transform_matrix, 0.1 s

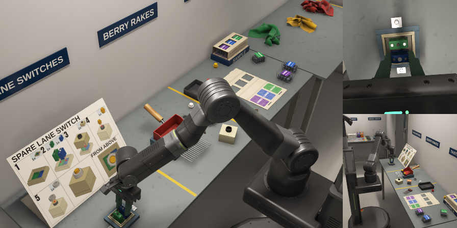R 441 499 48, 0 20 -98, 100 0 0, 33. Base. Camera -202 979 1183, 49 -57 -66, -76 -65 0
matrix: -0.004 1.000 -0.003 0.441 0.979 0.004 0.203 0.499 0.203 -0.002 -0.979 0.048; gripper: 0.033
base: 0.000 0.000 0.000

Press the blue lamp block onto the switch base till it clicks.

matrix: -0.004 1.000 -0.002 0.441 0.979 0.004 0.204 0.499 0.204 -0.001 -0.979 0.047; gripper: 0.000
